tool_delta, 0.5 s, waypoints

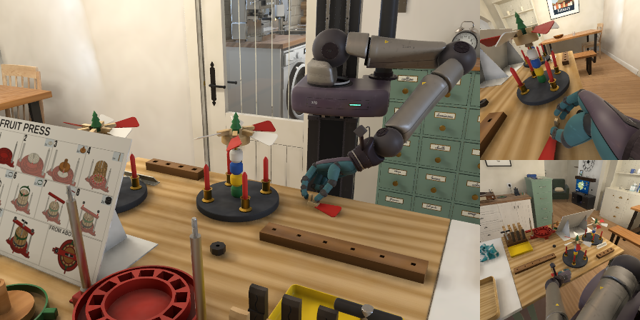R 174 511 1045, -52 67 -53, -72 -1 69, 22, tips 16 29 125, 24 65 126, 6 65 125, -10 40 66, -21 39 60. Base. Camera 537, -1 36 93, 100 3 0

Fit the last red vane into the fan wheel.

R500500500500500500488t499506500i500493500m500495500r500500500l500500500 B500499500
